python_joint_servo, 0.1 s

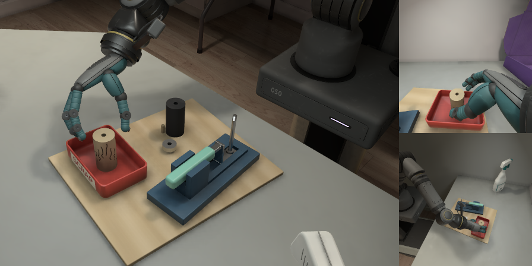R joints -2 34 -32 96 93 41 -46, 615 -100 835, 32 59 -74, 88 -48 0, 52, tips 13 6 105, 20 72 105, 6 71 105. Torso joints 391. Camera 918 315 1259, -61 -46 -65, -65 76 6
arm.servo_j([-0.043, 0.594, -0.564, 1.678, 1.626, 0.717, -0.795])
arm.gripper.move(0.052)
arm.move_thumb(0.013, 0.006, 0.105)
arm.move_index(0.020, 0.072, 0.105)
arm.move_middle(0.006, 0.071, 0.105)
torso.move(0.391)

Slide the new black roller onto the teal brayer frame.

arm.servo_j([-0.033, 0.446, -0.609, 1.817, 1.561, 0.759, -0.824])
arm.gripper.move(0.053)
arm.move_thumb(0.013, 0.007, 0.105)
